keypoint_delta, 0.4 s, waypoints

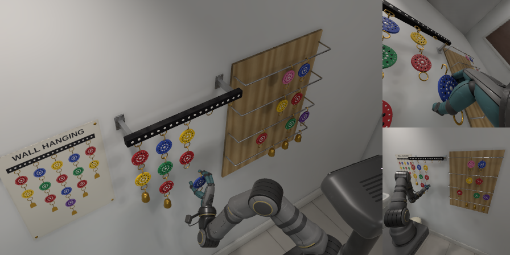R 26 1105 889, -54 0 84, 64 -64 42, 40, tips 13 12 105, 18 66 106, 3 63 105. Base. Camera 2167, 0 69 72, 100 -1 0

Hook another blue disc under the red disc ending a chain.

R480503494502497501496503498t500502500i500499500m500500500 B500500500
